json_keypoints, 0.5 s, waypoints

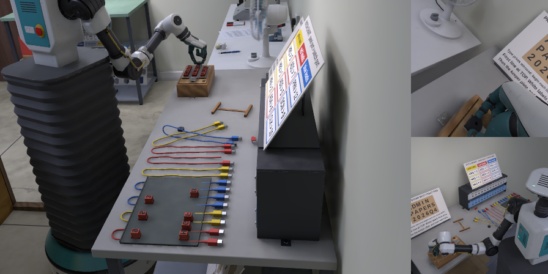R 524 -311 927, 1 1 -100, 61 -79 0, 9, tips 16 30 124, 15 64 125, 7 44 64, -10 42 57, -22 41 51. Base. Camera -1094 -1350 1570, 74 47 -48, 51 -86 -7
{"arm": {"points": [522.7, -311.8, 1047.5, 514.6, -299.4, 927.5, 532.5, -322.6, 927.5], "thumb": [15.8, 29.6, 123.9], "index": [15.3, 63.6, 125.1], "middle": [6.6, 44.1, 63.5], "ring": [-10.3, 41.7, 56.7], "little": [-21.6, 41.1, 51.4]}, "base": [0.0, 0.0, 0.000]}

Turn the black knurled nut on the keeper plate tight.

{"arm": {"points": [523.6, -311.7, 1047.8, 525.3, -302.3, 927.7, 521.1, -321.9, 927.8], "thumb": [16.3, 36.7, 122.1], "index": [15.8, 57.3, 123.4], "middle": [6.6, 44.4, 64.3], "ring": [-10.0, 42.4, 57.2], "little": [-21.0, 40.6, 51.6]}, "base": [0.1, 0.0, 0.000]}
